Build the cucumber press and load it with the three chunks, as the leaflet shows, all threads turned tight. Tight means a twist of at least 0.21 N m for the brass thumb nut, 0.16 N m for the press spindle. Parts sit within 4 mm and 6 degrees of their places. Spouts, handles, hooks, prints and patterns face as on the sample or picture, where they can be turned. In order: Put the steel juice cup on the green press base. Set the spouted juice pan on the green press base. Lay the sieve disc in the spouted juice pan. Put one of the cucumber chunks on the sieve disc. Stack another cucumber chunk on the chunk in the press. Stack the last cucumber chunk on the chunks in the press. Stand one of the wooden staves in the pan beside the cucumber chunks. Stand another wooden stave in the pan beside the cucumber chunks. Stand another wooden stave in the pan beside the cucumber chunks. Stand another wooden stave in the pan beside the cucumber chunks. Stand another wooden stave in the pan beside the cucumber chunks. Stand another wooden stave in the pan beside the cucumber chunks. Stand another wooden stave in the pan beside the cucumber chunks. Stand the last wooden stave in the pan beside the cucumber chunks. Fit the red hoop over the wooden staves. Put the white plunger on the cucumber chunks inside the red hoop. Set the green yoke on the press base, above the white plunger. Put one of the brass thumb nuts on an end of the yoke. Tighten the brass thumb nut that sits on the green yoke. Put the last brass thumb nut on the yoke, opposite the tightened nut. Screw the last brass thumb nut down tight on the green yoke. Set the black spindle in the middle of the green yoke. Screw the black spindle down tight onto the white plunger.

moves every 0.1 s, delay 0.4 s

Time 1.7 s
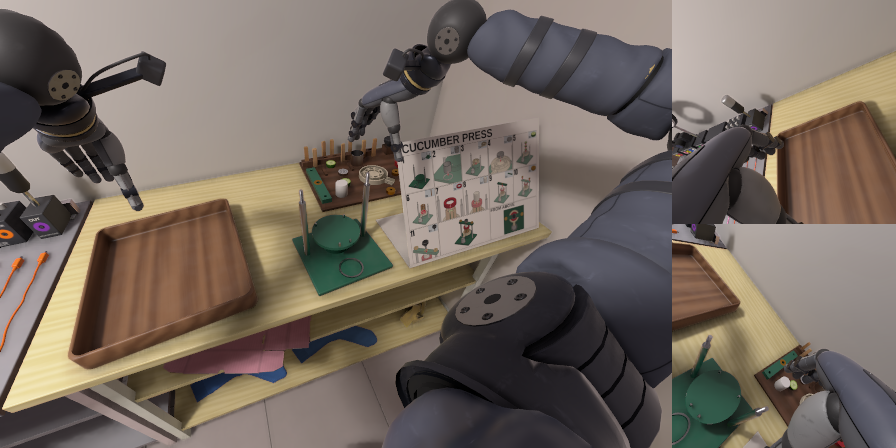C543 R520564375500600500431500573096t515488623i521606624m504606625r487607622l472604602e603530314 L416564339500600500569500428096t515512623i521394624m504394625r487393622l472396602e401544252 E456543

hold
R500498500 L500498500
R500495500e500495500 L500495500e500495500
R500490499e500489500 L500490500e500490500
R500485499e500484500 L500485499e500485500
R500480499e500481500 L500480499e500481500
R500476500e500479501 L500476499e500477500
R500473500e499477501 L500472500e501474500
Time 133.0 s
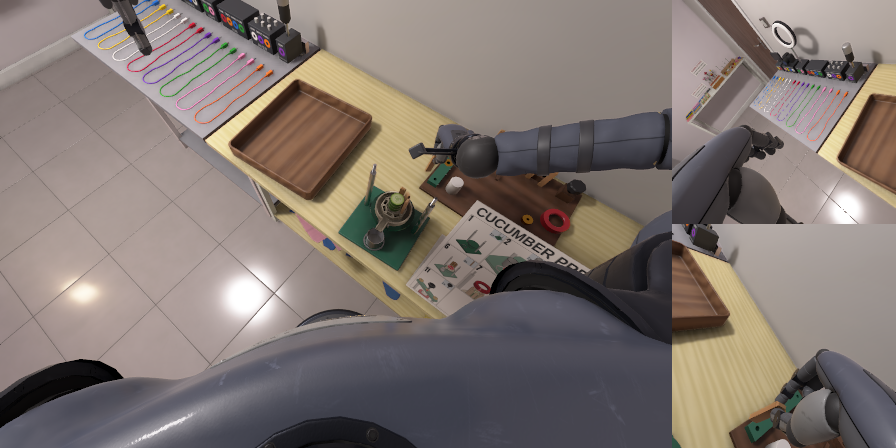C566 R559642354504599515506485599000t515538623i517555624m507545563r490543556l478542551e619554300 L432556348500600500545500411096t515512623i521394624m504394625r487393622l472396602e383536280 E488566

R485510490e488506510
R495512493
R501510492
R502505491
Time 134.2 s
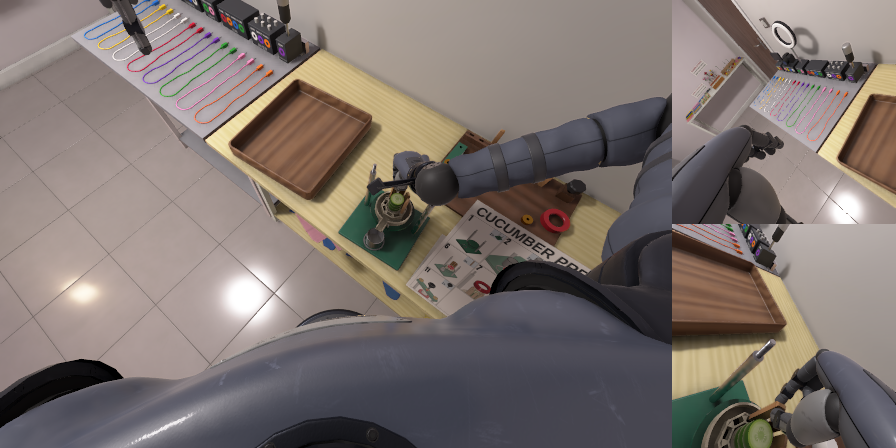C566 R539647341502600508492492599000t515538623i517555624m507545563r490543556l478542551e610560308 L432556348500600500545500411096t515512623i521394624m504394625r487393622l472396602e383536280 E488566

R501502500
R500504500
R500506500
R500506500
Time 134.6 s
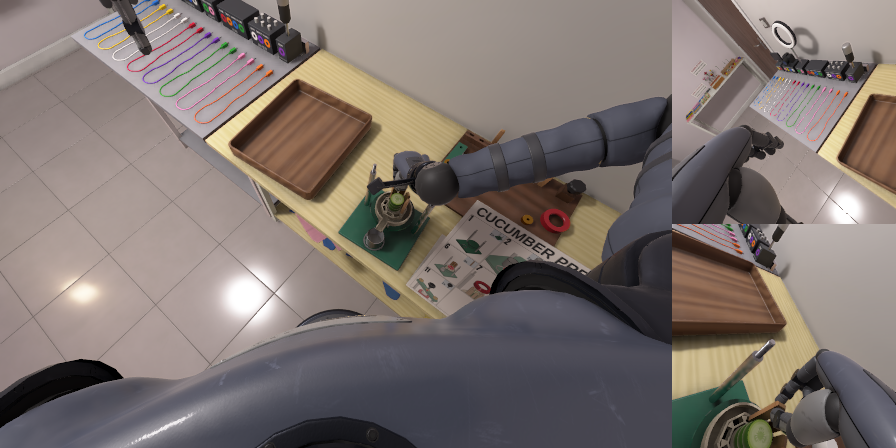C566 R539647341502600508492492599000t516538623i517555625m507545563r490543556l478542551e610560308 L432556348500600500545500411096t515512623i521394624m504394625r487393622l472396602e383536280 E488566

R500504500
Ri501490496
R500501499
hold
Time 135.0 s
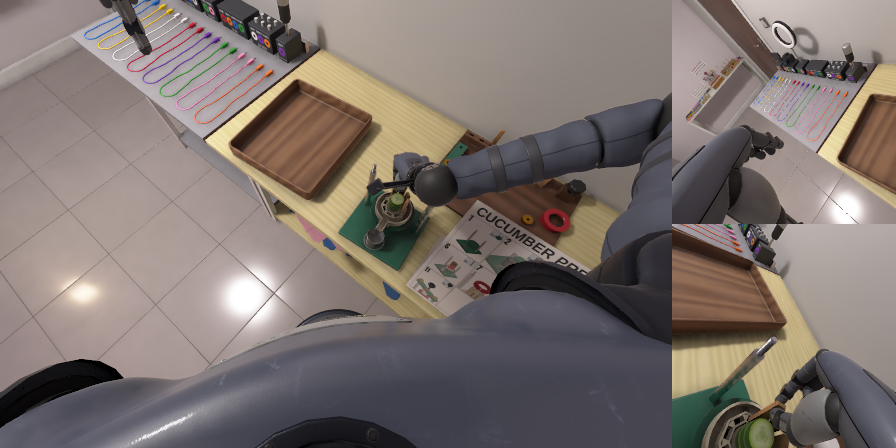C566 R539649341502600508493492599000t516538623i516556625m507545563r490543556l478542551e610561308 L432556348500600500545500411096t515512623i521394624m504394625r487393622l472396602e383536280 E488566

hold
R500499500
R500497500
R500496500
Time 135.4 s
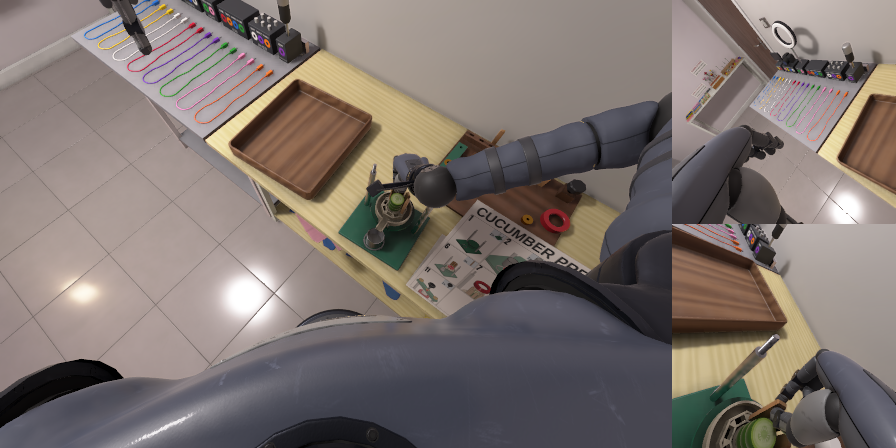C566 R539650341502600508493492599000t516538623i516555625m507545563r490543556l478542551e609562308 L432556348500600500545500411096t515512623i521394624m504394625r487393622l472396602e383536280 E488566

R500495500
hold
hold
hold
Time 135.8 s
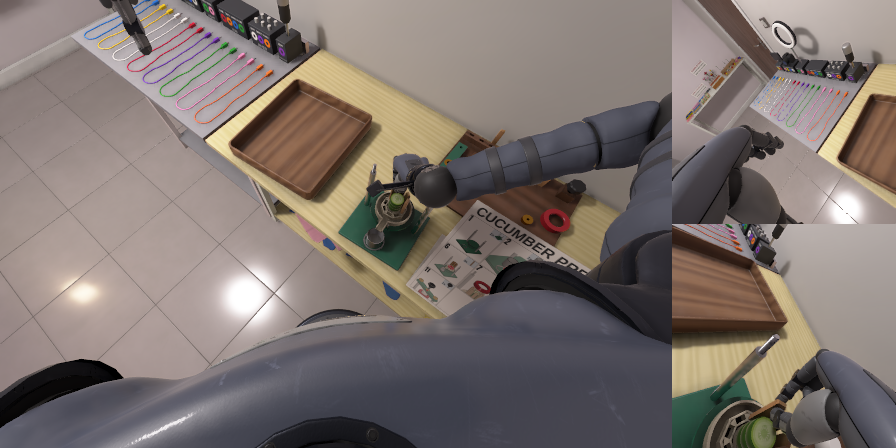C566 R539649341502600508493492599000t516538623i516555625m507545563r490543556l478542551e610561308 L432556348500600500545500411096t515512623i521394624m504394625r487393622l472396602e383536280 E488566

R501500501500499500500
R501500502500498500500
R501500502500497500500
R500501501500497500500
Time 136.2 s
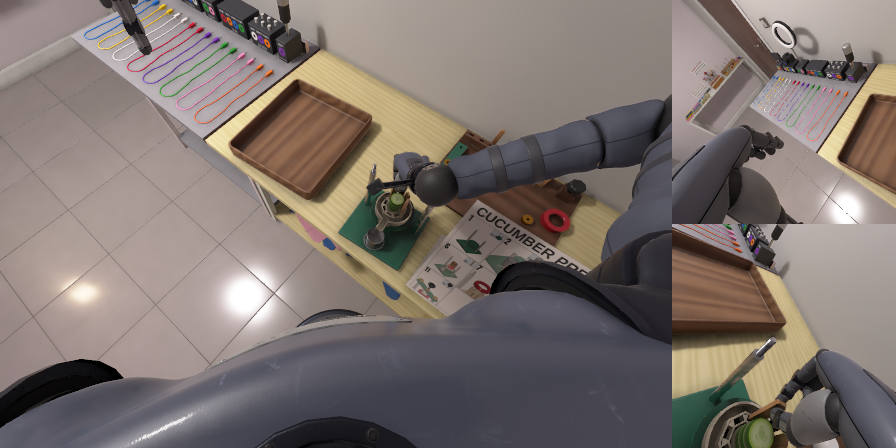C566 R539648341502600508493492599000t516538623i516555625m507545563r490543556l478542551e610561308 L432556348500600500545500411096t515512623i521394624m504394625r487393622l472396602e383536280 E488566

R500503500500498500500
R500504500
R500505500e497499503
R500505500e497500503
